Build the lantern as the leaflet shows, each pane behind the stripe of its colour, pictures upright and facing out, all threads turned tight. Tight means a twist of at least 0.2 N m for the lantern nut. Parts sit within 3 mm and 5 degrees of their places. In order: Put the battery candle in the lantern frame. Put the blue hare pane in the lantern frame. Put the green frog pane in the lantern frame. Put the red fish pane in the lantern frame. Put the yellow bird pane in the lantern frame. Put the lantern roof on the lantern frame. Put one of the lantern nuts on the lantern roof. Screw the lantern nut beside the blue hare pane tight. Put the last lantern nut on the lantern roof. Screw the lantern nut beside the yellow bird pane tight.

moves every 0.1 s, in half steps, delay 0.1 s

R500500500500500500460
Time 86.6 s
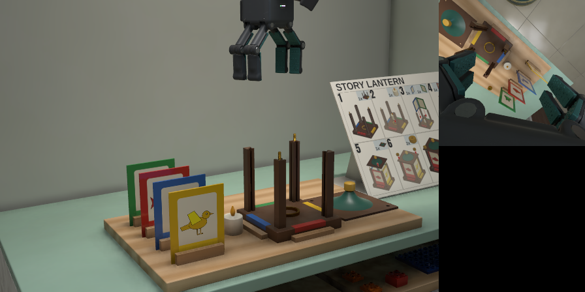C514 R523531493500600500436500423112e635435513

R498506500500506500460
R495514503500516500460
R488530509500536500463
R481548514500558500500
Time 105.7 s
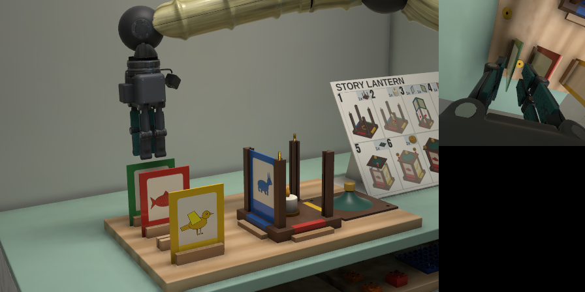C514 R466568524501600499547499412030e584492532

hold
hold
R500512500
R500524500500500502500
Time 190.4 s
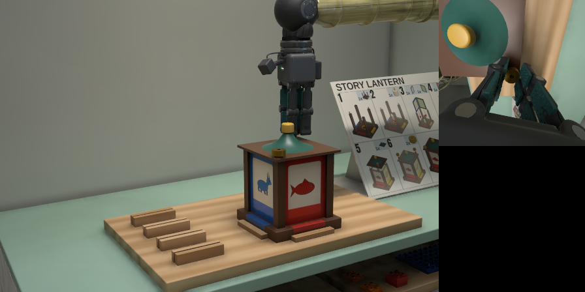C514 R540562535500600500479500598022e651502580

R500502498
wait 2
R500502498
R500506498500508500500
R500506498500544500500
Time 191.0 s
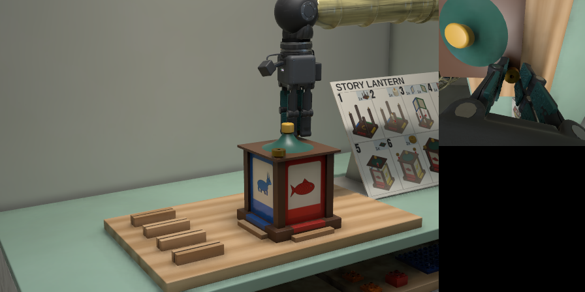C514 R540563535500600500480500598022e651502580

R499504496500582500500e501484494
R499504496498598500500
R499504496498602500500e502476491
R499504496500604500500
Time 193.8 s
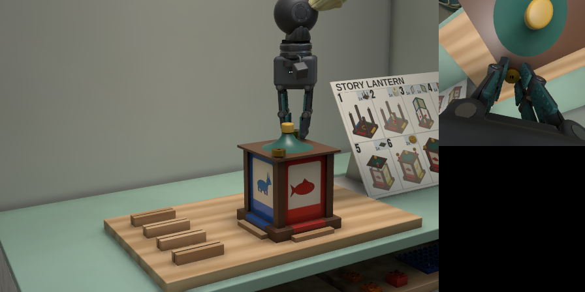C514 R540563535500600500413500549022e643444533

R497504497500610498500
R497504497500610498500e461462412
R497504497502608498512e459468413
R498504498502578500500
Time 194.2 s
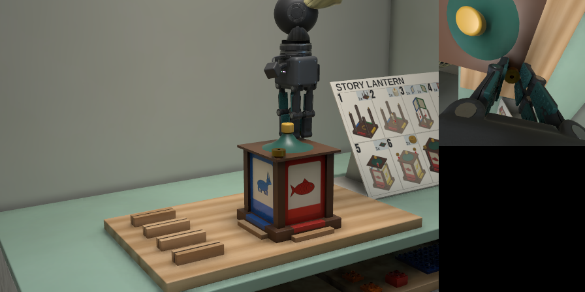C514 R540563535500600499475501597022e636436516

R498502498502534500500
R502498500500508500500
hold
hold
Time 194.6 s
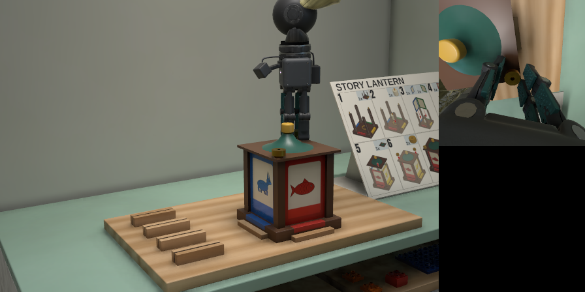C514 R540563535500600499500501600034e634435511

hold
R500496500
R500494500500494500500e494494483
R498494500500460500500e502500500
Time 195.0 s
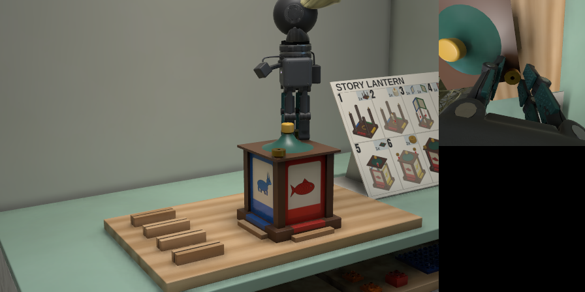C514 R540563535500600499499501600034e634434510

R498498498500426500500
R500500502500404500500e532524573
R500502502500396500500e537532588
R500500498500390500500
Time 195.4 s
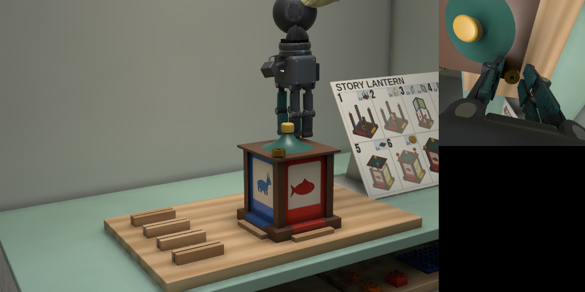C514 R540562535500600500446500584034e639439523

R500500498500388500500e532544585
R500500498500388500500
R500500500500390500500e527552578
R500500498500388500500
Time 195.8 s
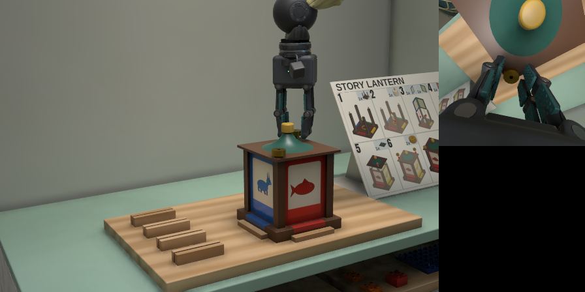C514 R540562535500600500401500516034e646448540

R500502500498390500500e521554571
R500500498500388500500e516556566
R500500500500388500500
R500502498500390500500e511554551
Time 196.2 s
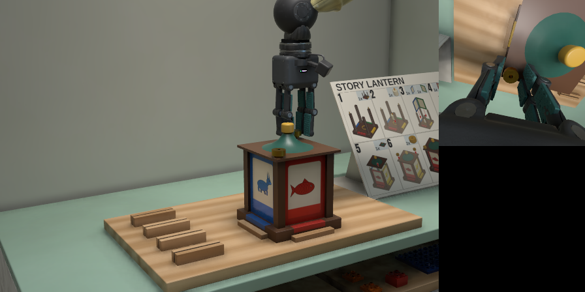C514 R540562535500600500422500438034e649460554

R500500498500388500500
R500502500500388500500e508552545
R500500498500388500500
R500500498500388500500e504550538
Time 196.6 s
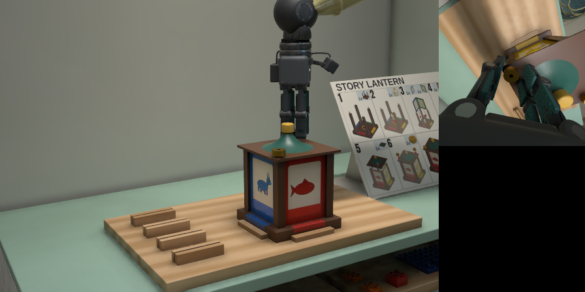C514 R540563535500600500494500400034e651471563

R500500498500390500500
R502502500500390500500e503548532
R502502500500392500500
R500500500500394500500e501542524
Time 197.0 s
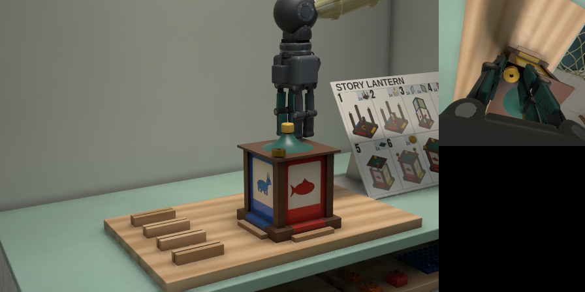C514 R540563534500600500570500428034e652480570

R498500498500394500500
R500500500500394500500e500538520
R500500500500394500500
R500500500500394500500e500536518
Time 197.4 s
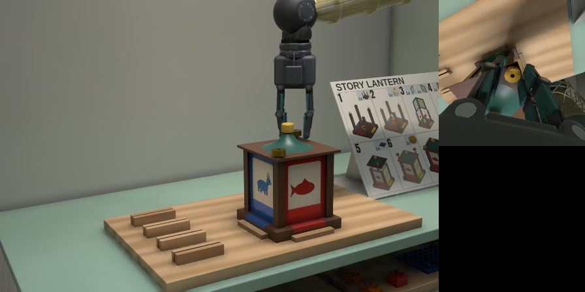C514 R540563535500600499600500499034e652488574

R500500498500392500500
R500500500500406502500e499530515
R500500500500448502500
R500500498500484500500
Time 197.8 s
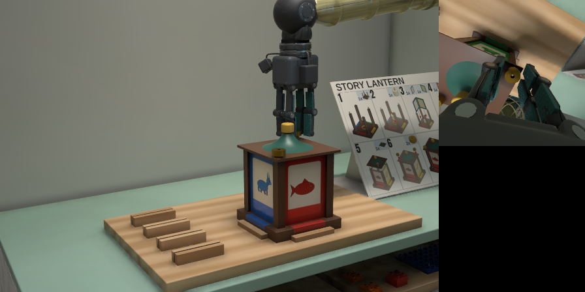C514 R540563535500600500576500565034e652494577

R500500498
R500500498500500500479
hold
hold
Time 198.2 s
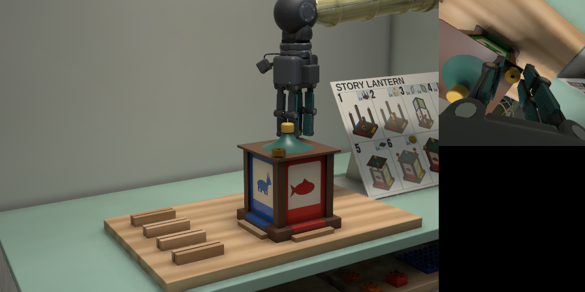C514 R540563535500600500574500567023e652494577

hold
hold
hold
R500498498500544500500e499488494
R500498498500588500500
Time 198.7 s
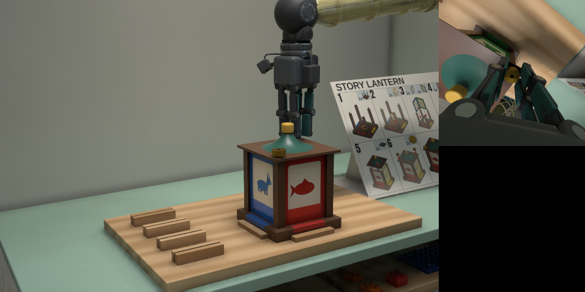C514 R540563535500600499576500564022e652493577

R499498496500606500500e501468484
R499498496500606500500
R500500498500606500500e498466482
R500500498500606498500
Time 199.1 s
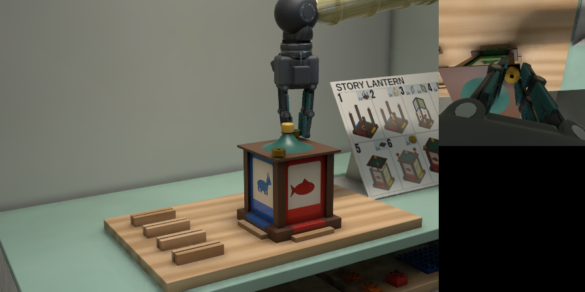C514 R540563535500600500600500492022e652486573

R500500498500606498500e498464480
R500500498500608500500
R500500498500610500500e499462476
R500500498500610500500
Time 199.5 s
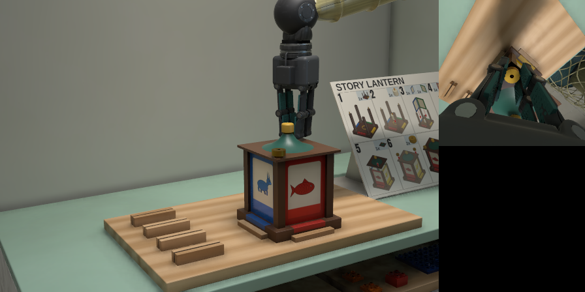C514 R540563535500600500564500423022e652478568

R500500498500612498500e495456468
R499500496500612498500
R499500496500612500500e493454465
R499500496500612500500
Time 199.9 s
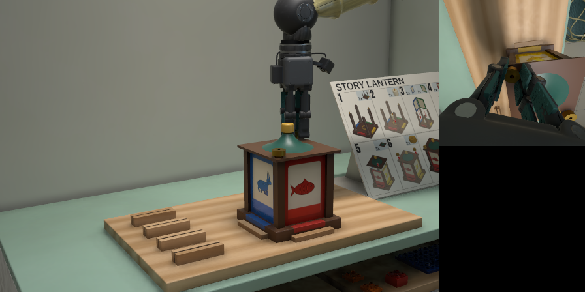C514 R540563535500600500486500401022e651468561

R500500498500612500500e491452457
R499500496500612500500
R499500496500612500500e486448446
R499500496500612500500
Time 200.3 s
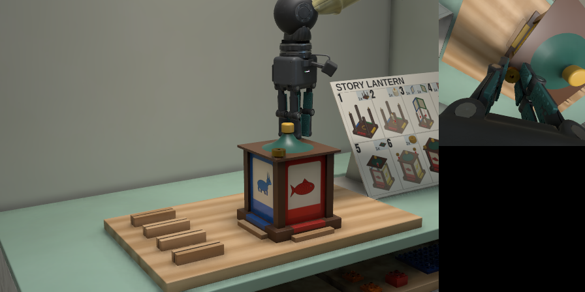C514 R540563535500600500417500444022e649457551

R497500497500612500500e480448437
R497500497500612500500
R497500497500612500500e474450428
R497498497500612500500
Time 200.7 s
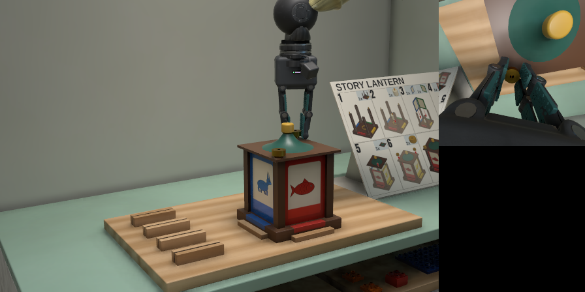C514 R540563535500600499403500525022e644446536

R497498497500610500500e468454417
R497498497502612500500e465458413
R500500498502614500500
R500500498500610500511e460468406
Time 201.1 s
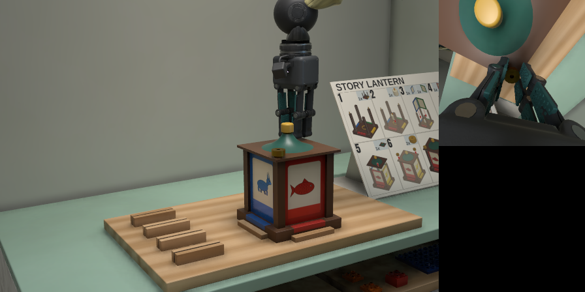C514 R540563535500600499453500588022e637437518

R498498498500582500500
R498498498502538498500
hold
R500500500500500500500
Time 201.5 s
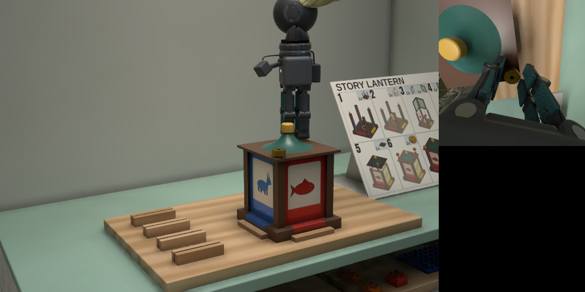C514 R540562535500600500500500600033e633434508

hold
hold
R500500498500454500500e519512543
R500498498500408500500e538524582
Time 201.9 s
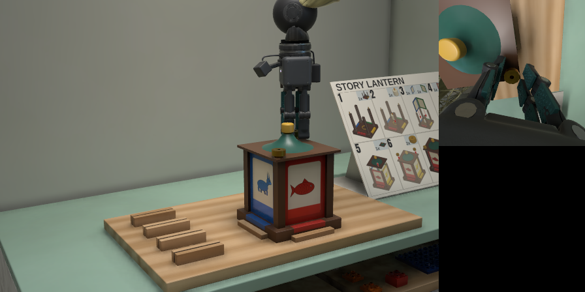C514 R540562535500600500496500600033e634435512

R503500503500388500500
R500498502500388500500e538538590
R497498497500388500500
R498500498500388500500e532548585
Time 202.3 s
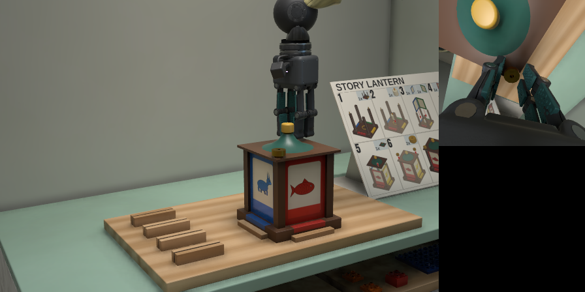C514 R540562535500600500424500565033e642442531

R500502500500386500500
R500500500498388500500e524554577
R500500498500390500500e521554571
R500500498500390500500
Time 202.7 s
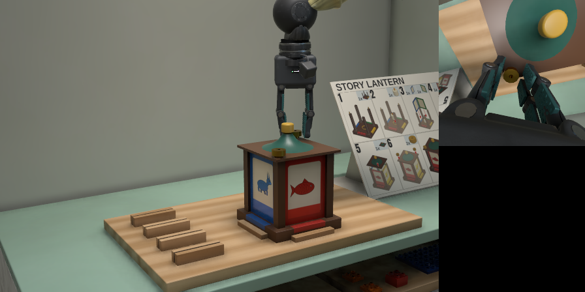C514 R540562535500600500401500487033e648454547

R500500498500388500500e514554558
R500500498500388500500
R500502500500388500500e511554551
R500502500500388500500
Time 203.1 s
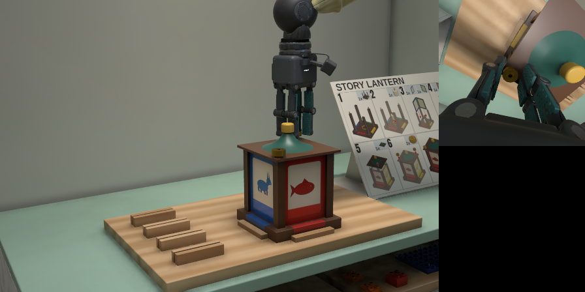C514 R540562534500600500443500418033e650465559

R500502500500388500500e507552543
R502500498500388500500
R502500498500390500500e505548534
R500500498500394500500
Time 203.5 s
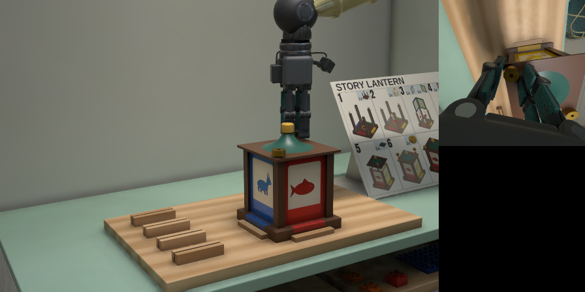C514 R540563535500600500523500403033e652475567

R500500500500394500500e502544528
R500500500500394500500
R500502500500394500500e499540523
R500500500500394500500
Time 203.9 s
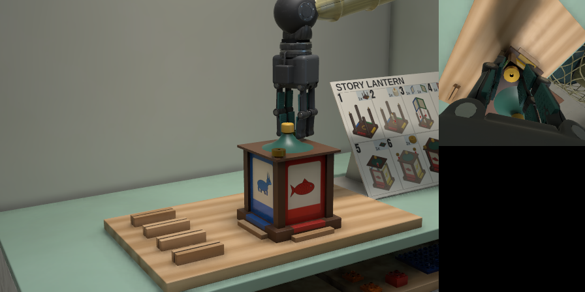C514 R540562534500600500586500448033e652484572

R500500498500394500500e500538520
R500500498500392500500
R500500500500392500500e500536518
R500500500500394500500
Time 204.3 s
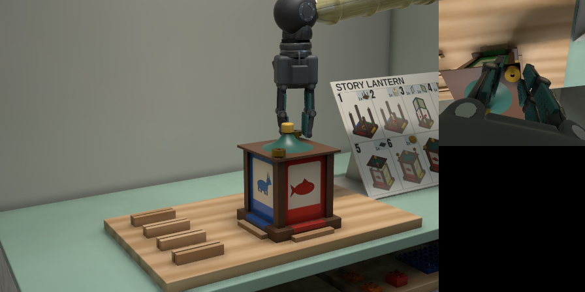C514 R540563534501600499597500525033e652491576

R500500500500418500500e499528513
R500500498500460500500
hold
hold
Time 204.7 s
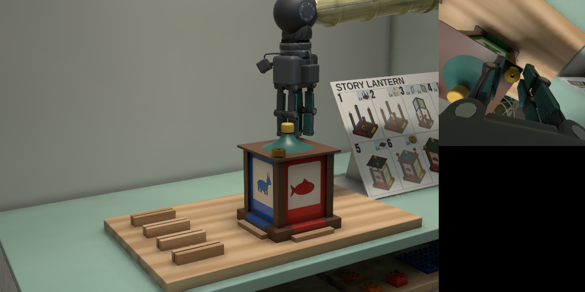C514 R540563535501600499574500567033e651495578

R500498500500500500480
hold
hold
hold
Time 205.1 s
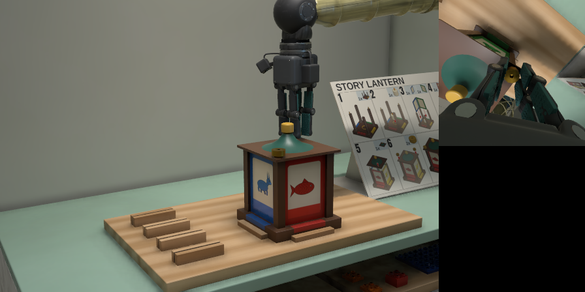C514 R540563535501600499574500567022e652495578

hold
hold
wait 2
R499500496500544500500
R499500496500588500500e501474487
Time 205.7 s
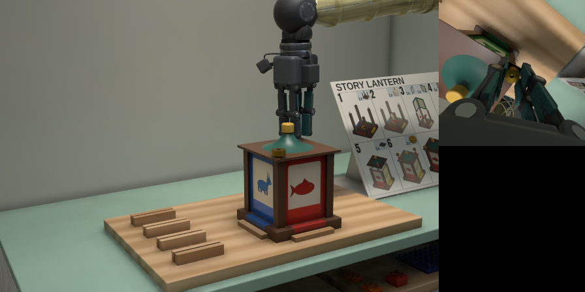C514 R540563535501600499577500564022e652494577

R499500496500606500500
R499500496500606500500e501468485
R499500496500606500500
R499500496500606500500e500466482
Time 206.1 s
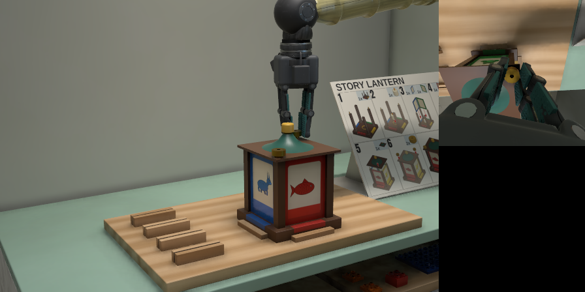C514 R540563535500600500600500493022e652486574

R499500496500608500500
R499500496500606500500e497464478
R499500496500608500500
R497500497500612500500e497460474
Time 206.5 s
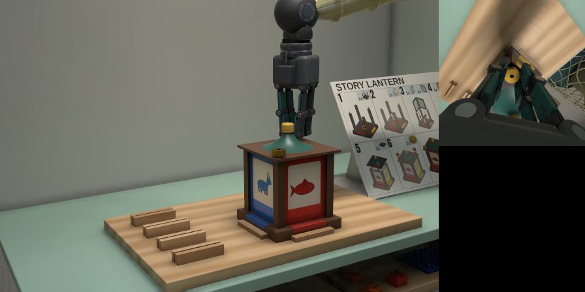C514 R540563535500600500564500424022e652478569

R497500497500612498500
R497500497498612500500e495456466
R497500497500612500500e495454466
R499500496500612500500
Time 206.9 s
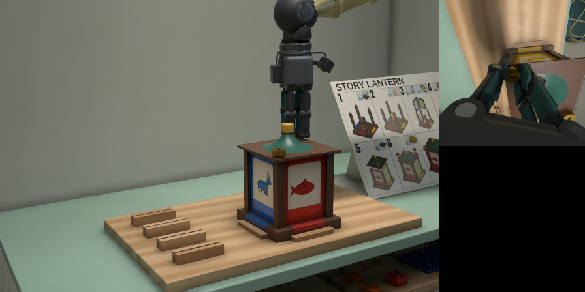C514 R540563535500600500487500401022e651469562

R497500497500612500500e491450457
R497500497500612500500
R498500498500612500500e487448448
R498500498500612500500
